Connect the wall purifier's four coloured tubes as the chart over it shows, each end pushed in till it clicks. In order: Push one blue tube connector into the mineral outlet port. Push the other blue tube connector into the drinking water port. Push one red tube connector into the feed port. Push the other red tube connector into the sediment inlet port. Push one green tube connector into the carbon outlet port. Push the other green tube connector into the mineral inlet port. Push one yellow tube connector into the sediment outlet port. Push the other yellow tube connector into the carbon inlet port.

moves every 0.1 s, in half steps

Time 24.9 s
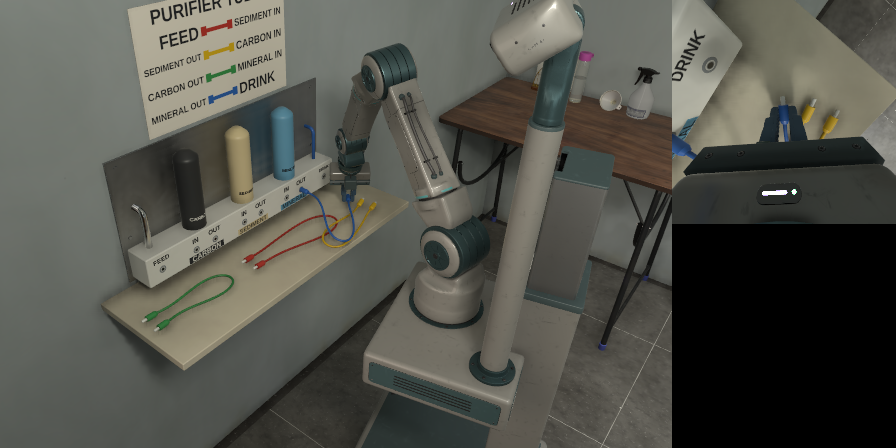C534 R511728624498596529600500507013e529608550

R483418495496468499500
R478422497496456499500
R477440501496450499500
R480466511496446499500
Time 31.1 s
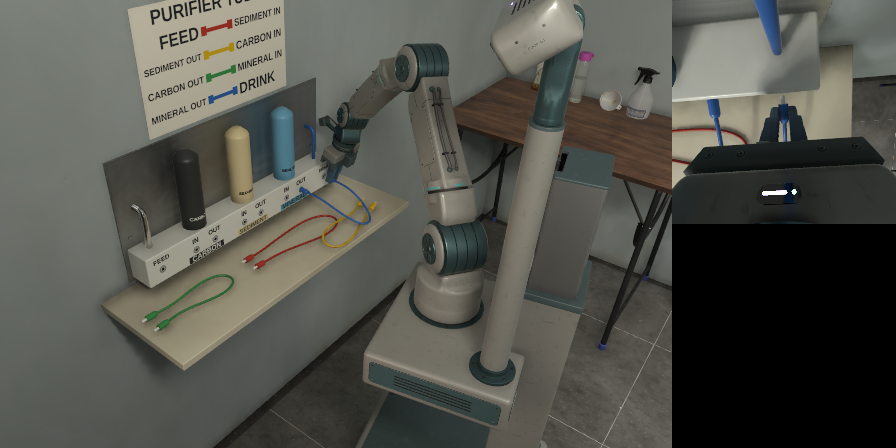C534 R498720634475595520562500578013e547610562

R491500508
R492500506
R492500506
R492500506
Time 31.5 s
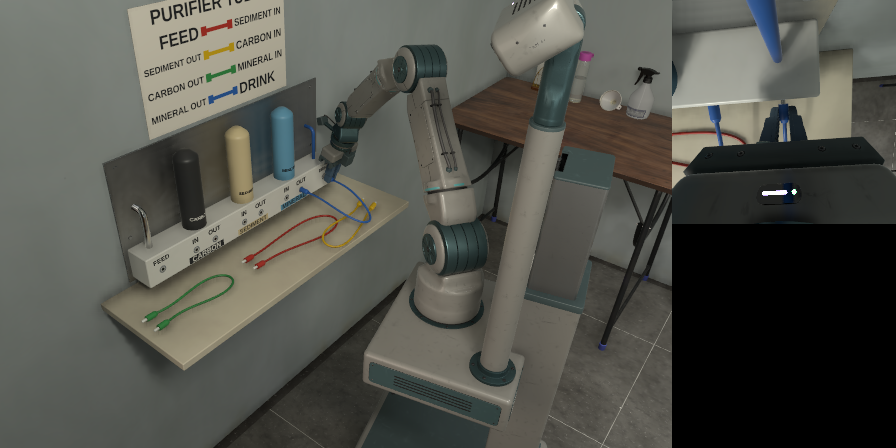C534 R497720635476595519562500578013e546611563

hold
hold
R491500508505500504500
R486502510506500508500
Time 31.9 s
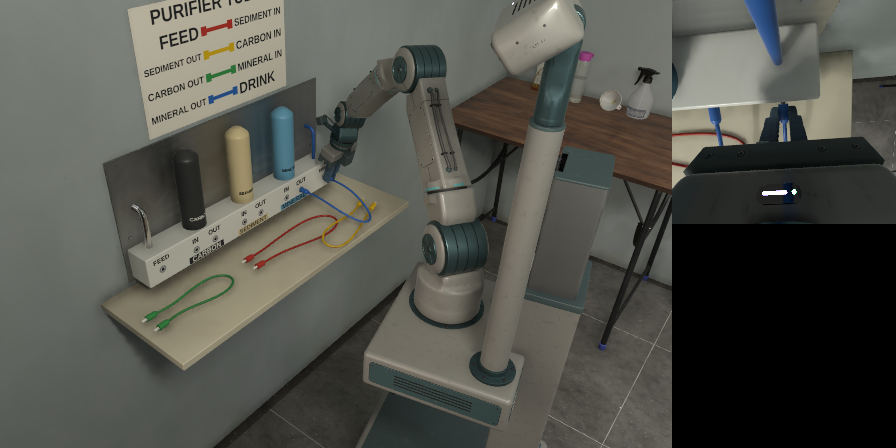C534 R497720636475595520562500578013e546611563

R483502514506500508500
R483502514505500506500
R483500514501500498500
R489498509497502495500
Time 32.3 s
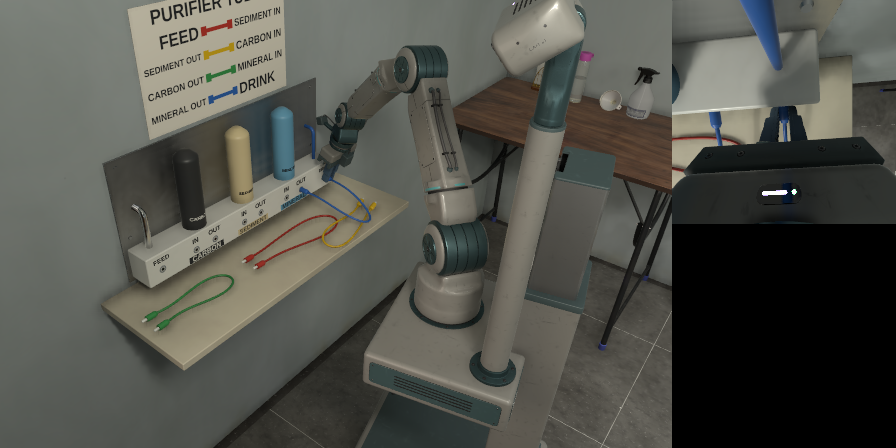C534 R496720637473594521562500578013e546611564

R494498506497500495500
R497500503502500501500
R500500500
R502500499
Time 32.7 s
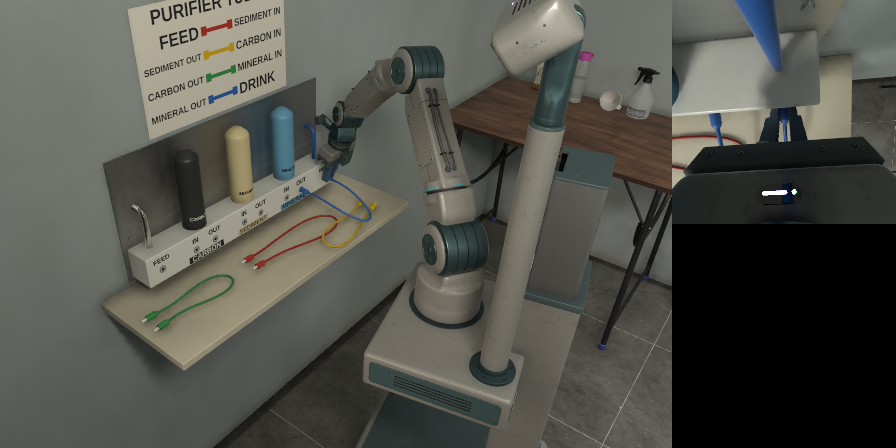C534 R496720637475595520562500578013e545611564

hold
hold
R501500496500500500513
hold
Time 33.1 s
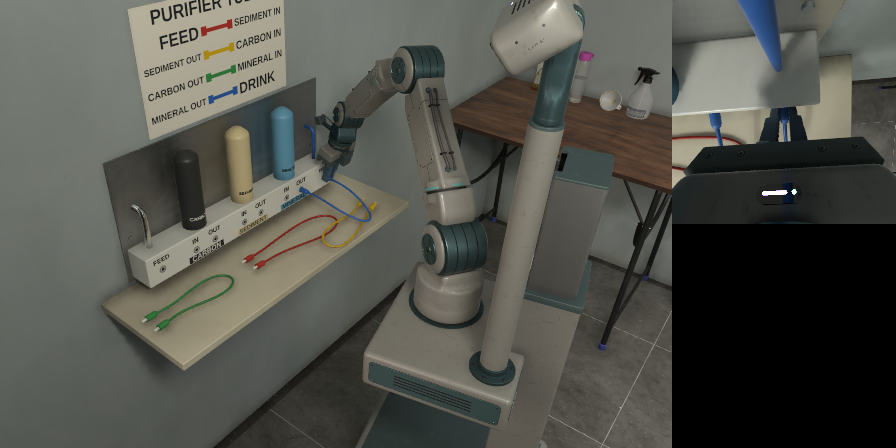C534 R496720636475595520562500578024e545611563

hold
hold
R500496500
R504482495
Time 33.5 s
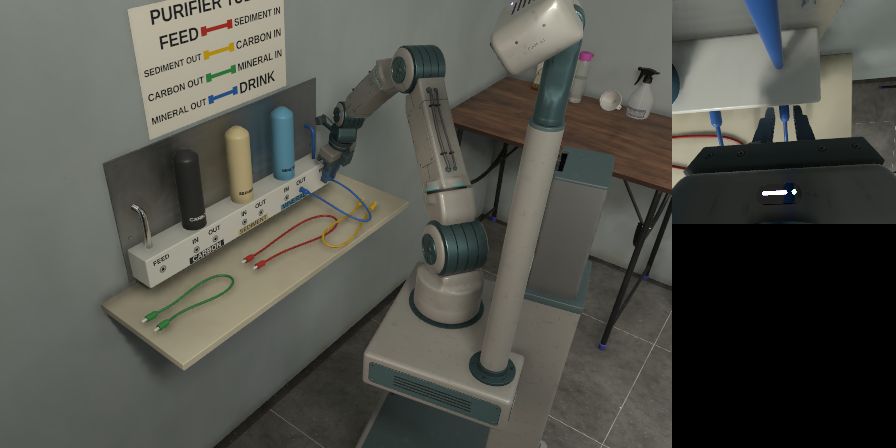C534 R496719636475595520562500578026e545611563

R505468485500496500500
R496464465500486500500
R481472446498474499500
R463482422498460499500
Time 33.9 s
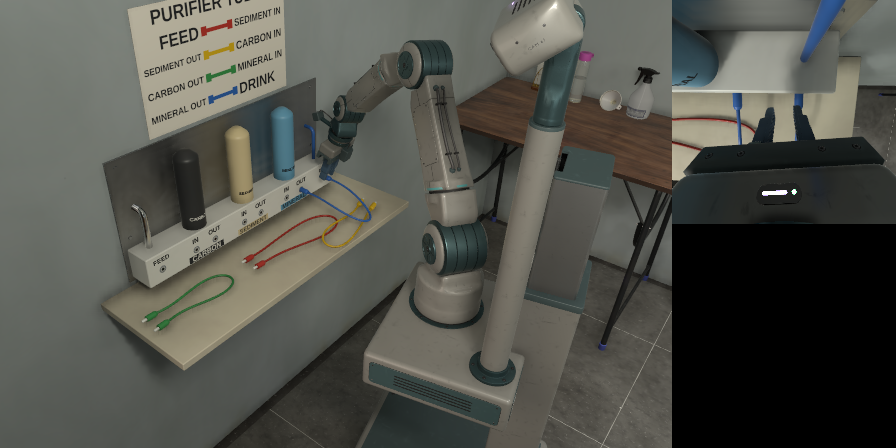C534 R494713628473595517552500585026e548607558

R452488404500450500500
R444492389500442500500
R440494381500440500500
R440496381498438499500
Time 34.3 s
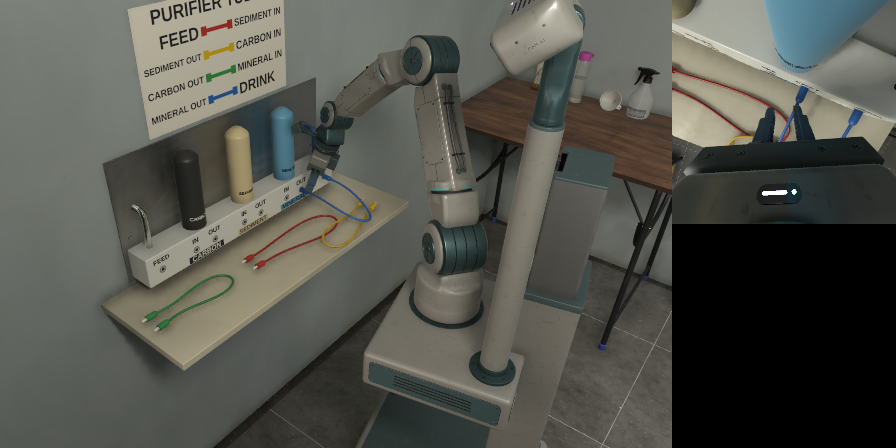C534 R483712605469595505514499599026e550603552

R441496379498438499497
R442498382500438500500
R443500380500438500500
R443502380500438500500
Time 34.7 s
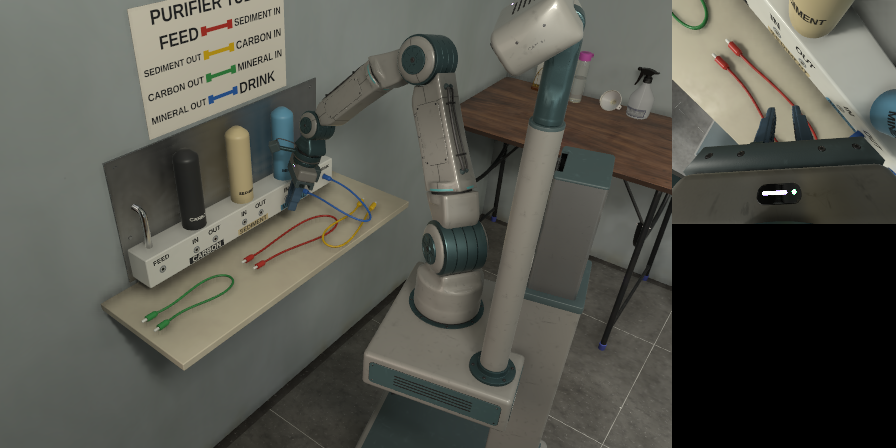C534 R471711580470595491470499596023e548601549

R442504382498438499500
R445506387498440499500
R449508394500444500500
R457512407500450500500
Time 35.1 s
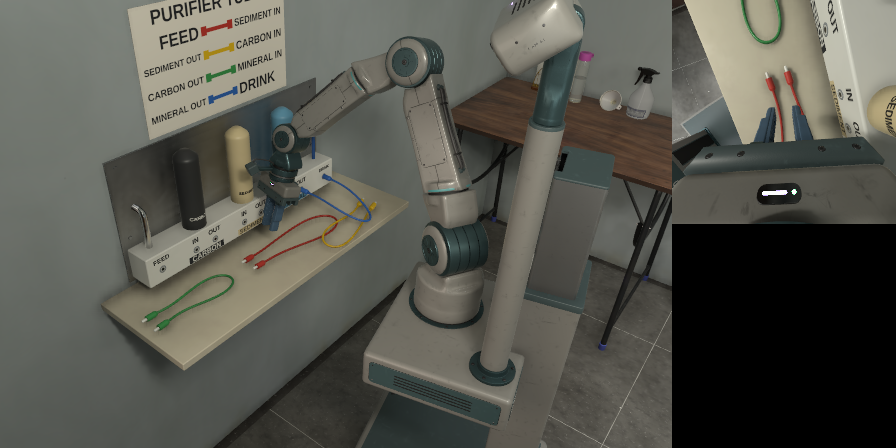C534 R460713558476595480434499575023e541603549

R463518422500458500500
R473534446500472500500
R483548466500482500500
R493546483
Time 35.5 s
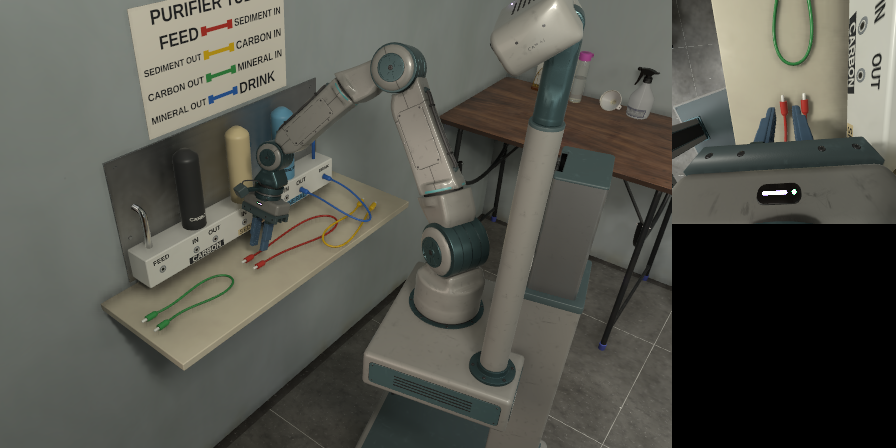C534 R455720548481595476421500562023e534607551

R498534493
R501518498500500500500
hold
hold
hold
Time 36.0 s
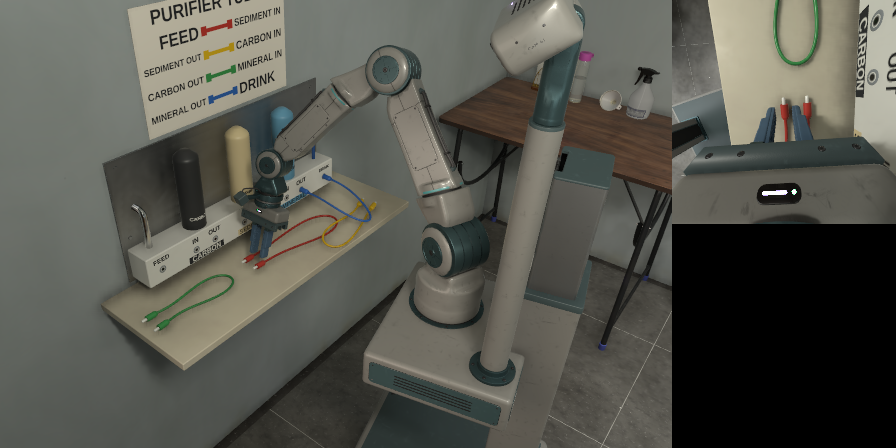C534 R455724547481595476421500561023e531609553

R501514502499498502500
R503528505499496502500
R503538505
R503536503500498500500
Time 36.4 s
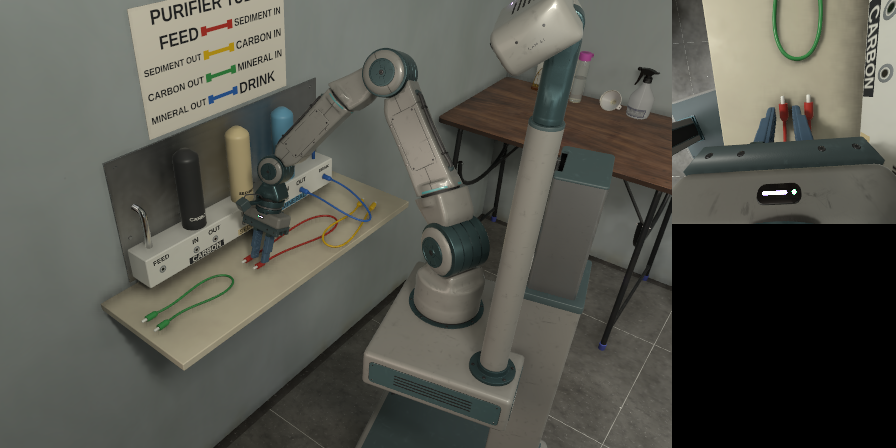C534 R455729548481595475420499560023e530611556

R502530501500498500500
R500522500
R500514500
hold
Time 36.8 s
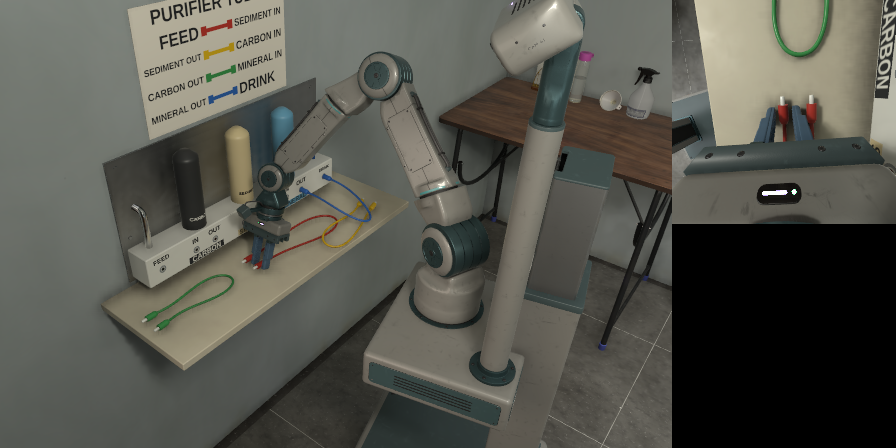C534 R455733548481595475419499559023e528614558

R502504501
R502504501500500500477
hold
hold
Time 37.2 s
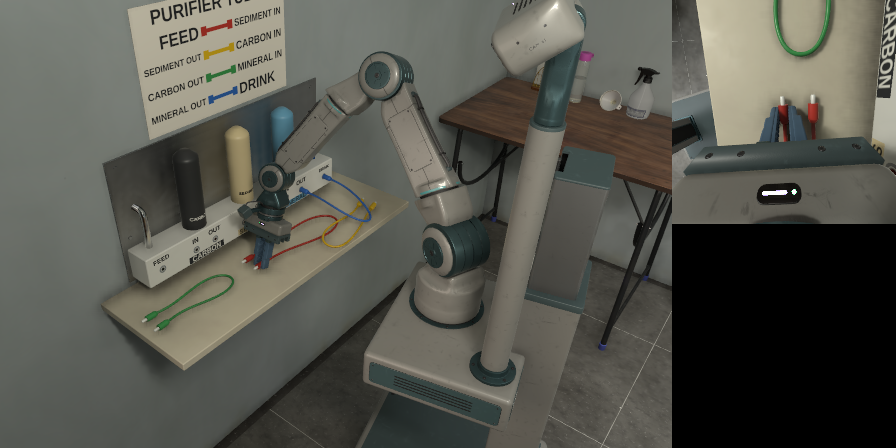C534 R456733548481595475419500559013e528614558

R497504503
hold
hold
hold
R499484502
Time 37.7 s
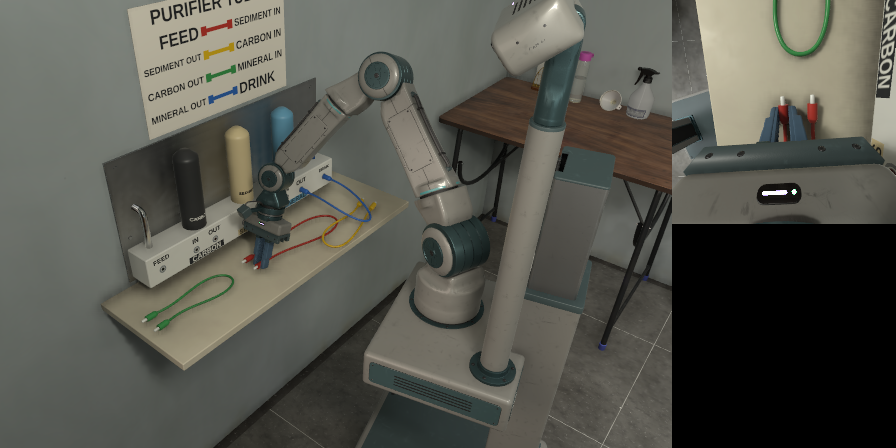C534 R456733548481595475419500559013e528614558

R499460504500504500500
R499430510500512500500
R499410516501520498500
R497396524501528498500
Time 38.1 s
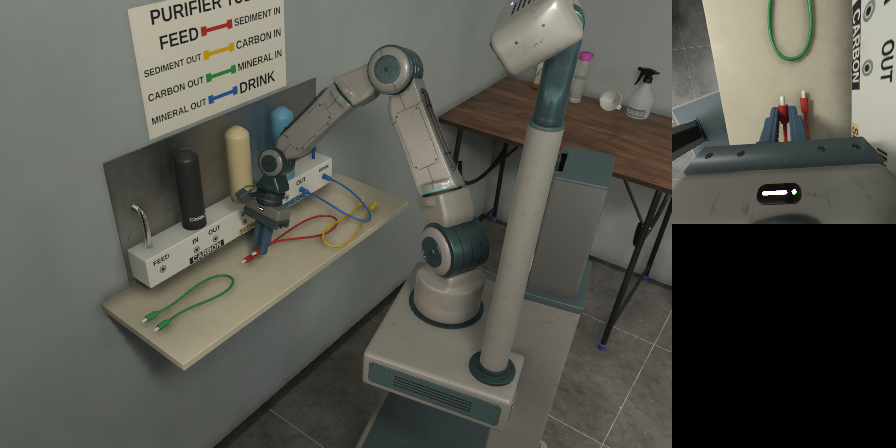C534 R456721550480595477424500565013e534608553

R496392526500534500500
R498392529500536500500
R499392529501536498500
R497392530501536498500
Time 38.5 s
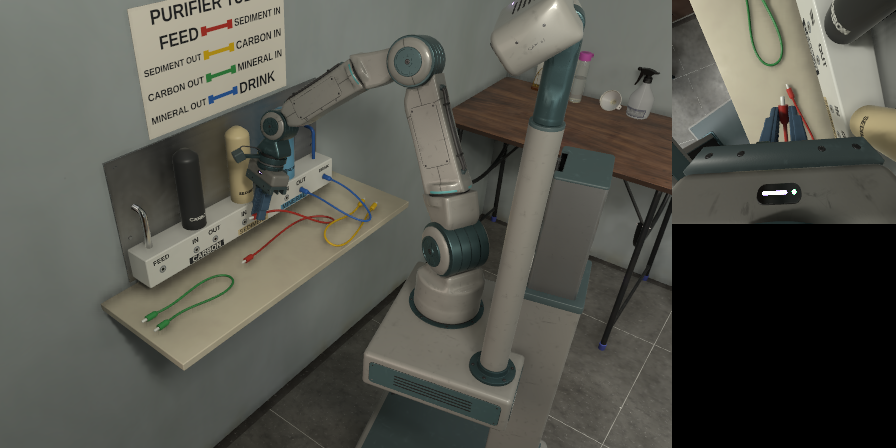C534 R455699555475595483442500582013e542599540

R497392530501536498500
R494394527501540498500
R486400519501544498500
R473426500500550500500
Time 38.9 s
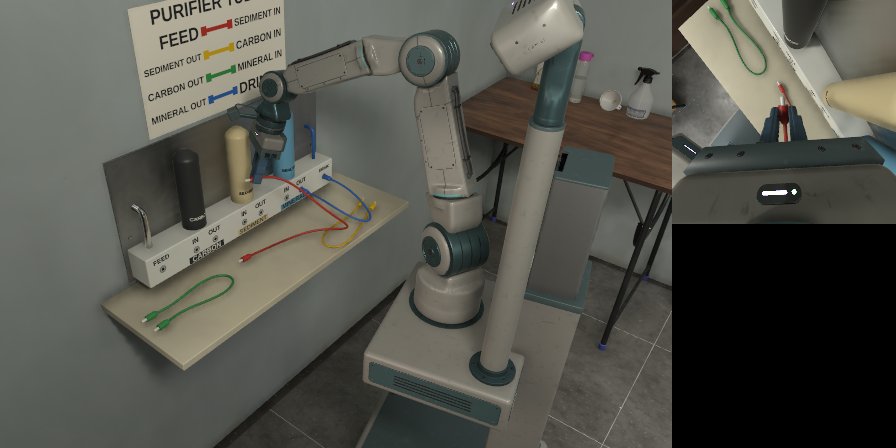C534 R454677561472596491468500595013e546594530

R462460482500552500500
R450504459500552500500
R441538446500548500500
R442562438500540500500
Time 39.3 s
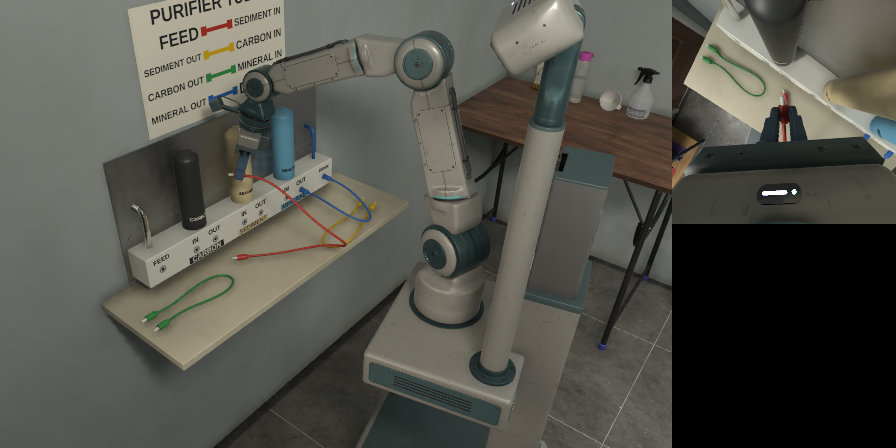C534 R444675554471596501503500600013e542594527

R444570437499534502500
R448574436499532502500
R448574438499532502500
R448574438500532500500
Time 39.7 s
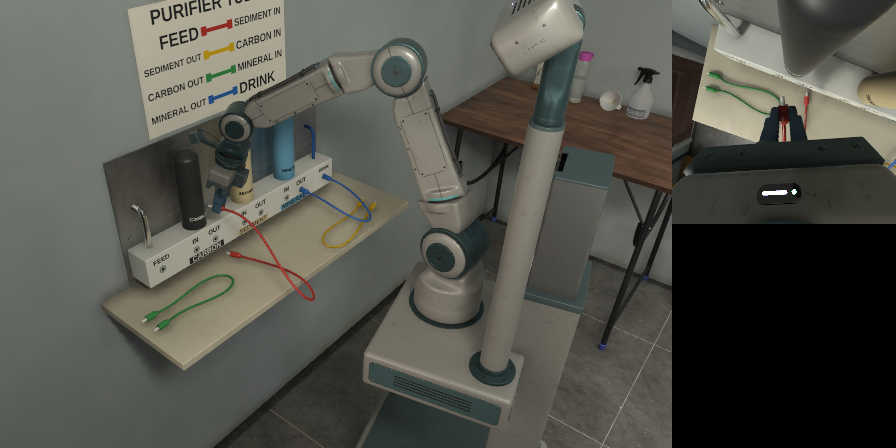C534 R433690541471596507526500596013e530598526

R448574438502532501500
R448574436502532501500
R448574436499530502500
R450572439499530502500e426542469
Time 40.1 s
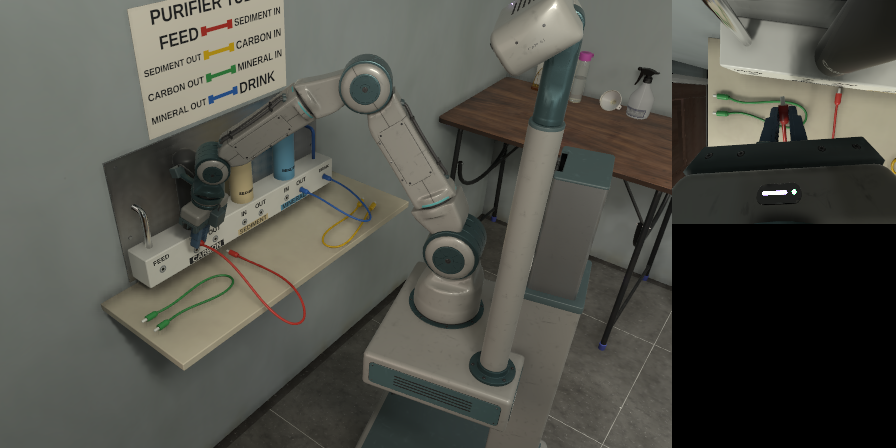C534 R422706528474595514547500588013e514605521

R452568445499528502500
R454558459499524502500
R458546474500518500500
R464530493502512501500
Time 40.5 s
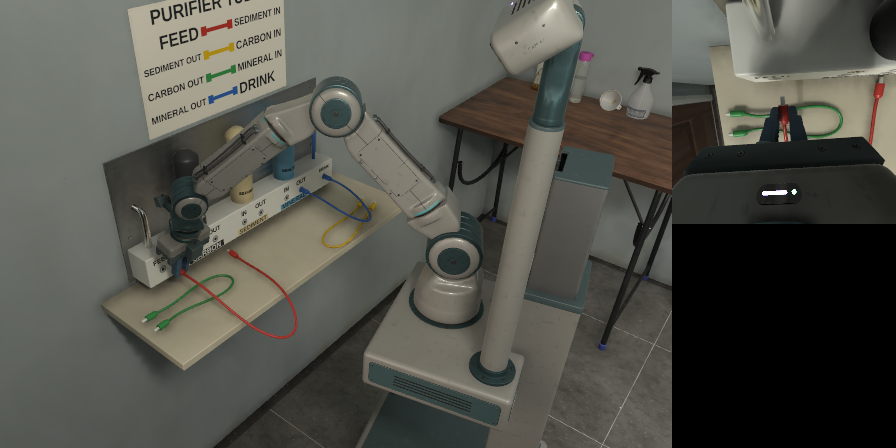C534 R413718519476595518561500579013e501614515

R474516504
R485506508
hold
hold
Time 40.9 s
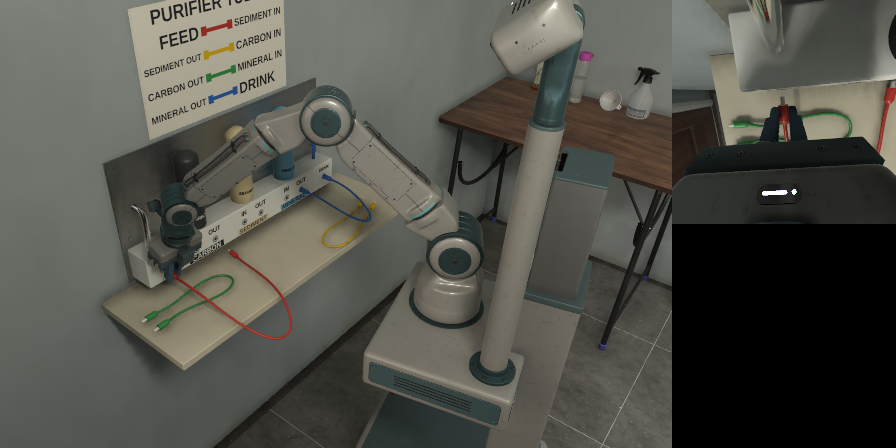C534 R409720520476595519563500578013e497617514

hold
hold
R497498503498500499500
R493498504
R492498506
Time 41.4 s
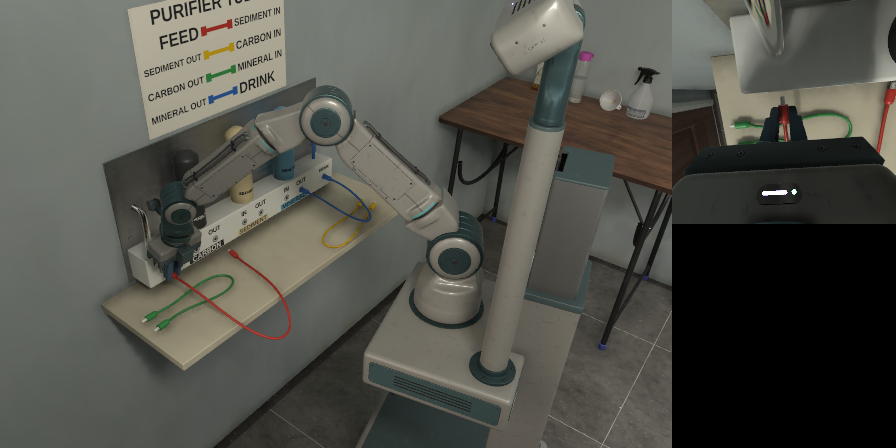C534 R408720520476595519563500578013e497618515

R492500506
R494500506
R493500508
R492500506
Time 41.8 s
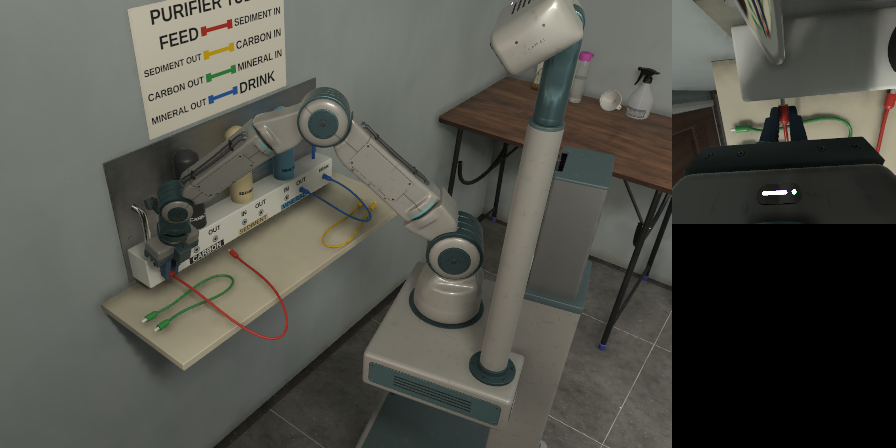C534 R407720522477595519563500578013e496619516

R491498508
hold
hold
hold
R489498507503500505500
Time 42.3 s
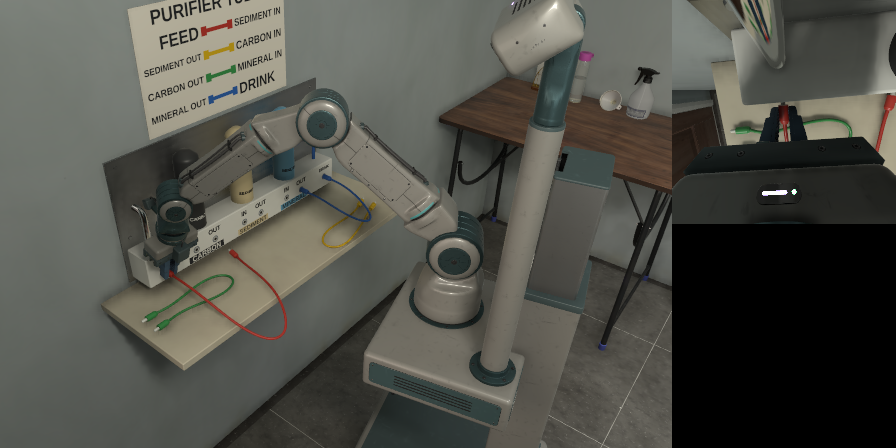C534 R407720522477596518563500578013e496619516

R486500510506500508500
R484500512506500508500
R483500514
R483498514499500502500
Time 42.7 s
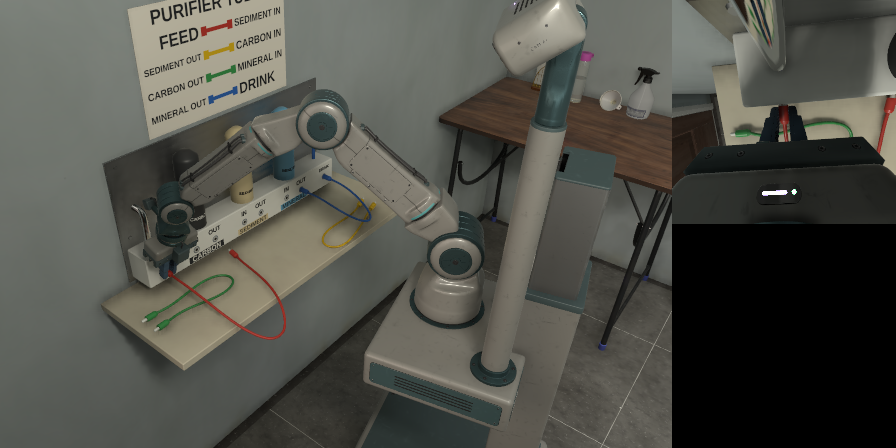C534 R406720523475595520563500578013e495620515

R484498512495500496500
R489498509
R499498502
R501500498
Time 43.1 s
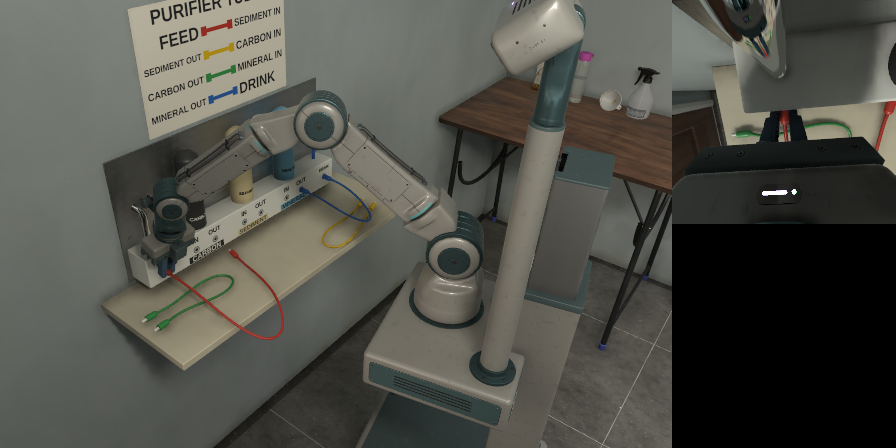C534 R405720523478596518563500578013e495620517

R503498497
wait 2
R504498499500500500513
R503498497
hold
